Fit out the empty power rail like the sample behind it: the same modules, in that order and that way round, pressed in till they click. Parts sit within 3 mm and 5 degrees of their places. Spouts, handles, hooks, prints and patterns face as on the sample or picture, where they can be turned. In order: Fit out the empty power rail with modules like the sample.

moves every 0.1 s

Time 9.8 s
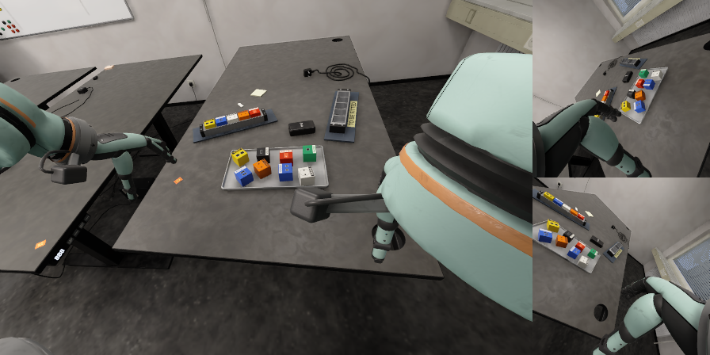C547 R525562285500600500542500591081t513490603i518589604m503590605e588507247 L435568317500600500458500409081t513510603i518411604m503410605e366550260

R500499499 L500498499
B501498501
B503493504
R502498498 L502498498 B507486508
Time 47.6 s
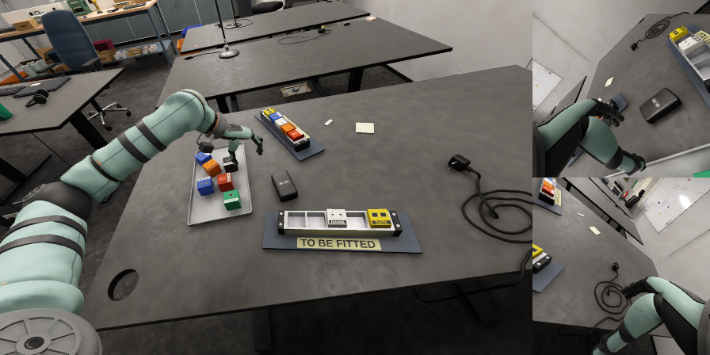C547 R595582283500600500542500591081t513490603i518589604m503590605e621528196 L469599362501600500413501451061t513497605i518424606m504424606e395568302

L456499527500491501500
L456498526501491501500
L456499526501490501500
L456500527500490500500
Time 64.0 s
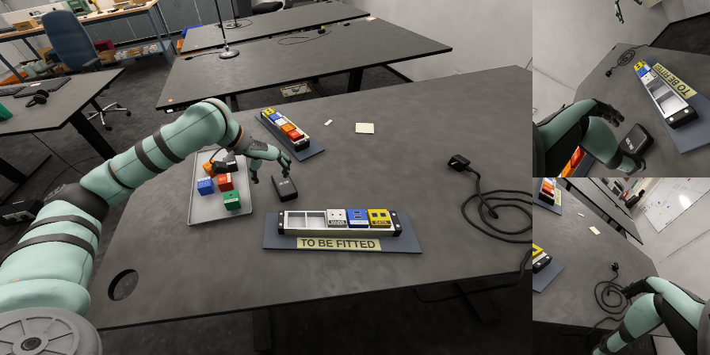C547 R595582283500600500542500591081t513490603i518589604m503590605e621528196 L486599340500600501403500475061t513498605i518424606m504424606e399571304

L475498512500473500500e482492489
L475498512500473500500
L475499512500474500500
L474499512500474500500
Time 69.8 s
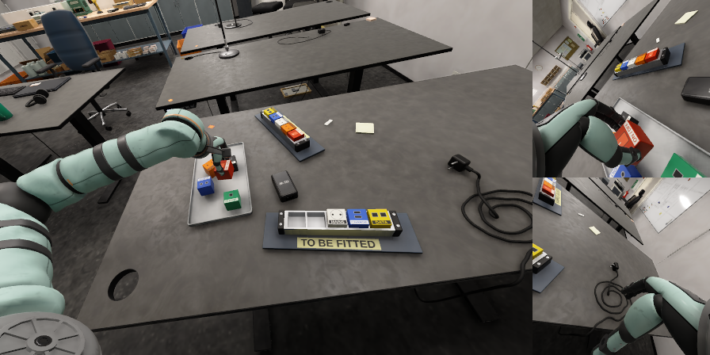C547 R595582283500600500542500591081t513490603i518589604m503590605e621528196 L455600355500600500488500401036t513487605i518439605m503439606e386560296

L525485479500525500500
L526490478500525500500
L527494478500526500500
L527496477500526499500
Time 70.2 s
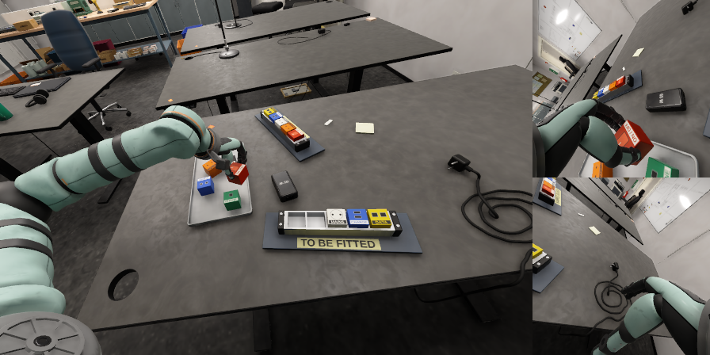C547 R595582283500600500542500591081t513490603i518589604m503590605e621528196 L467596346499600501451500413036t513487605i518439605m503439606e387560296

L527497477499526499500
L527498477499526500500
L528498477500526500500
L528498477500525499500
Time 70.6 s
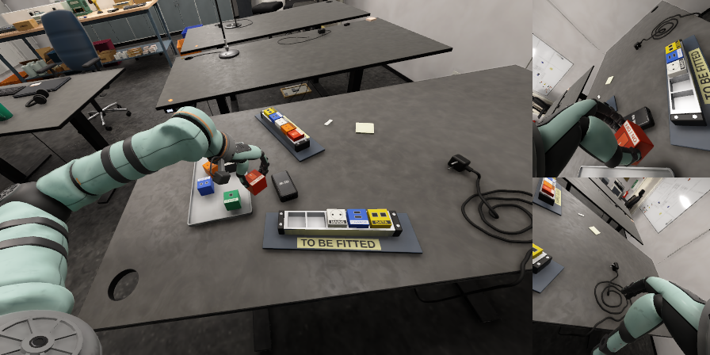C547 R595582283500600500542500591081t513490603i518589604m503590605e621528196 L479596336499600500421500439036t513487605i518439605m503439606e391564299

L527499478500525499500
L527500478500526500500e521517512
L527501477499526500500e523519512
L526503477499525500500
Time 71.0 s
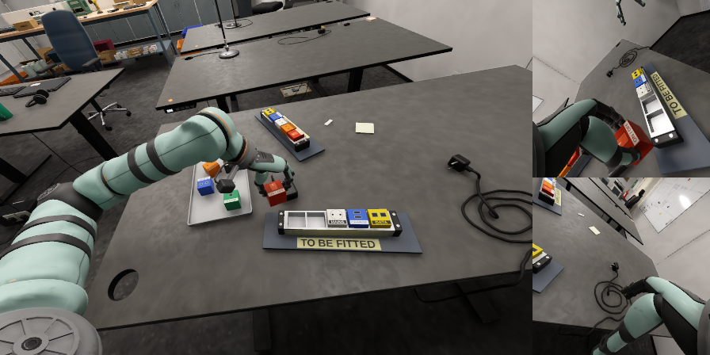C547 R595582283500600500542500591081t513490603i518589604m503590605e621528196 L491597326500600500403500474036t513487605i518439605m503439606e399571304

L525506479500525500500
L523508481500523499500t502469491m501513495
L515509486500518499500
L508509492500513500500
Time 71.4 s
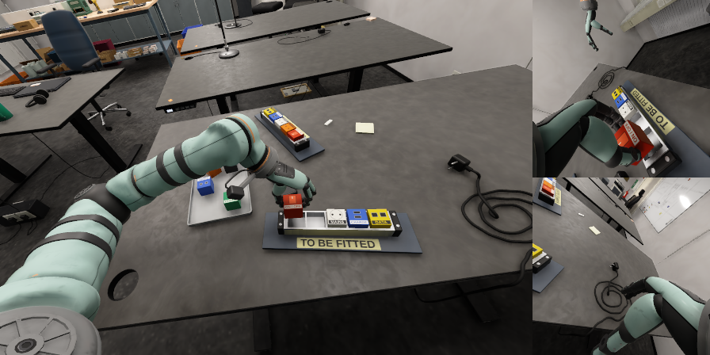C547 R595582283500600500542500591081t513490603i518589604m503590605e621528196 L500601319500600500400500505036t513487605i518439605m504439605e408577308

L503505497
L500501499
hold
hold
hold
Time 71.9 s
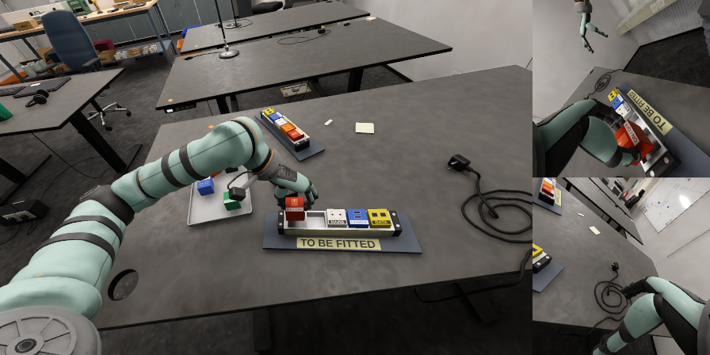C547 R595582283500600500542500591081t513490603i518589604m503590605e621528196 L500603319500600500400500508036t513487605i518439605m504439605e409578308

hold
hold
L501498497502501498500
L502499495505502496500
L500503495505501496500
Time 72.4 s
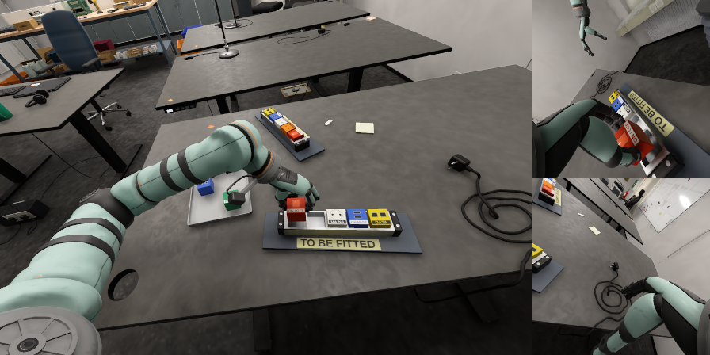C547 R595582283500600500542500591081t513490603i518589604m503590605e621528196 L501603318503600504401503510036t513487605i518439605m504439605e408579307

L498506497503500496500
L498507498503500496500
L499507499504500496500
L499505499
